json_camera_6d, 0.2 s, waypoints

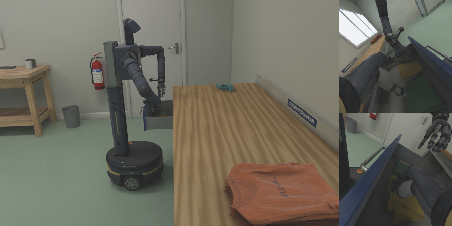R -140 20 2417, -15 85 51, 4 -51 86, 0, tips 15 39 125, 21 53 126, 4 54 126, -12 53 121, -28 58 110. L -87 -151 2538, 3 100 -3, 2 3 100, 96, tips 15 12 123, 21 -101 126, 4 -106 125, -13 -107 122, -27 -102 103. Base. Camera 1490, -4 -94 -34
{"right": {"position": [-0.140, 0.020, 2.417], "rotation": [-0.988, -0.151, -0.045, 0.039, -0.512, 0.858], "gripper": 0.000, "thumb": [0.015, 0.039, 0.125], "index": [0.021, 0.053, 0.126], "middle": [0.004, 0.054, 0.126], "ring": [-0.012, 0.053, 0.121], "little": [-0.028, 0.058, 0.110]}, "left": {"position": [-0.087, -0.151, 2.538], "rotation": [-0.999, 0.034, 0.020, 0.021, 0.028, 0.999], "gripper": 0.096, "thumb": [0.015, 0.012, 0.123], "index": [0.021, -0.101, 0.126], "middle": [0.004, -0.106, 0.125], "ring": [-0.013, -0.107, 0.122], "little": [-0.027, -0.102, 0.103]}, "base": [0.000, 0.000, 0.000]}

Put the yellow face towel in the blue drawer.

{"right": {"position": [-0.140, 0.021, 2.416], "rotation": [-0.990, -0.144, -0.010, 0.062, -0.484, 0.873], "gripper": 0.012, "thumb": [0.015, 0.034, 0.124], "index": [0.021, 0.060, 0.125], "middle": [0.004, 0.060, 0.125], "ring": [-0.012, 0.060, 0.122], "little": [-0.028, 0.062, 0.109]}, "left": {"position": [-0.087, -0.151, 2.538], "rotation": [-0.999, 0.034, 0.020, 0.021, 0.028, 0.999], "gripper": 0.096, "thumb": [0.015, 0.012, 0.123], "index": [0.022, -0.106, 0.124], "middle": [0.004, -0.106, 0.125], "ring": [-0.013, -0.107, 0.122], "little": [-0.028, -0.105, 0.102]}, "base": [0.000, 0.000, 0.000]}
